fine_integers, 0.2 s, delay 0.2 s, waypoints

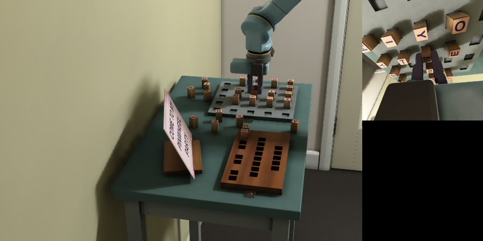R 576 -120 861, 0 0 -100, 100 1 0, 16. Camera 405 1307 1516, 24 -85 -47, -97 -25 -4
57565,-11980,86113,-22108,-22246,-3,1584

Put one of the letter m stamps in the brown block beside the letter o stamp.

57502,-10048,89554,-22230,-22136,142,634
